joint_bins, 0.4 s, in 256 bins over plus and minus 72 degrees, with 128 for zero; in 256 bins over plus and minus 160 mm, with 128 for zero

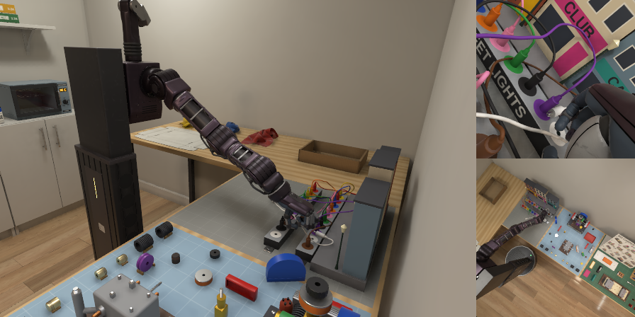R joints 13 53 125 54 -3 -66 -64, 26 -772 39, -2 -16 -99, 43 -89 14, 10, tips 14 23 90, 14 56 92, 5 36 62, -9 34 56, -18 33 49. Torso joints 664. Base. Camera -612 -1045 490, 74 58 -35, 63 -78 3

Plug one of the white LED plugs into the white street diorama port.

128 128 128 128 128 128 128 13 128 131 128 129 124 129 128 128 128 128 128 128 129 127 129 128 128 128 128
